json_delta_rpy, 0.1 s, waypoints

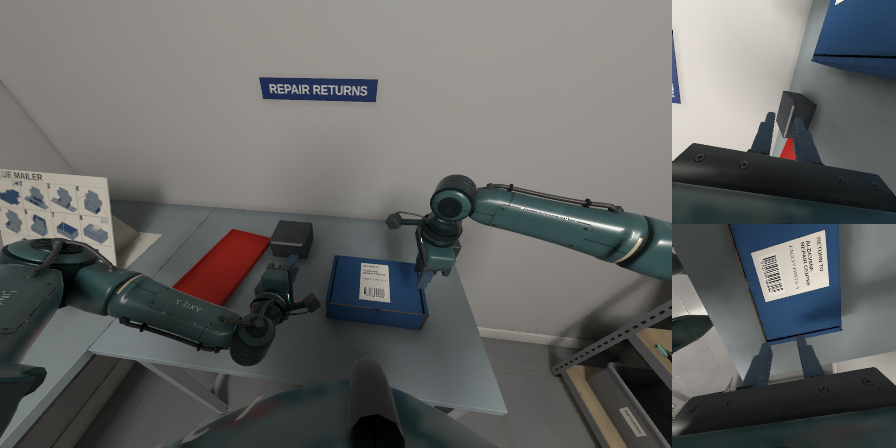R 444 -142 167, 0 2 -100, 100 -2 0, 35. L 456 157 143, 96 -4 -26, -26 -1 -96, 25. Base. Head 7 40. Camera 114 10 580, 76 9 -65, 12 -99 0

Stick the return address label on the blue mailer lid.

{"right": {"position": {"x": -12.2, "y": -98.1, "z": 27.4}, "rotation": {"roll": -0.3, "pitch": 0.3, "yaw": 0.4}}, "left": {"position": {"x": 0.2, "y": -0.1, "z": -1.0}}, "base": {"forward": 0.3, "left": 0.2, "turn_left": 0.0}, "head": {"pan": -0.4, "tilt": -0.7}}
